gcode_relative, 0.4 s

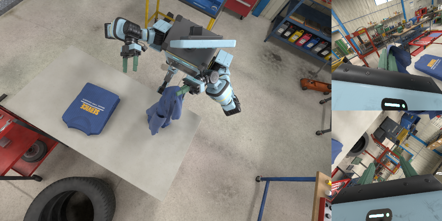R 546 -191 1307, 81 43 -40, -8 75 66, 68. L 572 89 1371, 87 -50 3, -40 -73 -56, 3. Base. Camera 979 119 2043, -40 -5 -91, -45 88 15

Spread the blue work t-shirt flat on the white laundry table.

T1 G91 G1 X-5.7 Y-12.7 Z-5.6 A-6.4 B-9.1 C11.6 S67.8
T2 G91 G1 X-4.3 Y5.5 Z37.3 A8.3 B-4.1 C1.9 S0.5
